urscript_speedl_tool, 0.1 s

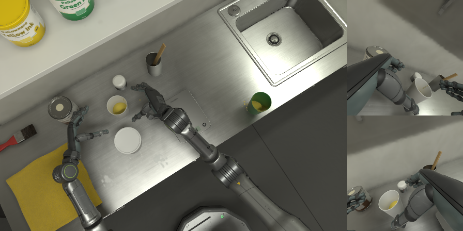R -166 1115 317, -74 67 -3, -3 1 100, 114, tips 18 -13 147, 25 124 148, 4 125 149, -15 125 145, -33 122 123. L -334 1131 245, 68 42 60, 67 0 -75, 114, tips 18 13 147, 25 -124 148, 5 -125 149, -15 -125 145, -33 -119 124. Camera 1267, 0 97 23, 100 0 0

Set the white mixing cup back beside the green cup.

speedl(in_tool([-0.002, 0.002, 0.058, 0.00, 0.00, 0.00]), a=5) # right
rq_move(0) # right
set_thumb([0.000, 0.000, 0.000]) # right
set_index([0.000, 0.000, 0.000]) # right
set_middle([0.000, 0.000, 0.000]) # right
set_ring([0.000, 0.000, 0.000]) # right
set_little([0.000, 0.000, 0.000]) # right
speedl(in_tool([0.000, 0.000, 0.000, 0.00, 0.00, 0.00]), a=5) # left
rq_move(1) # left
set_thumb([0.000, 0.000, 0.000]) # left
set_index([0.000, 0.000, 0.000]) # left
set_middle([0.000, 0.000, 0.000]) # left
set_ring([0.000, 0.000, 0.000]) # left
set_little([0.000, 0.000, 0.000]) # left
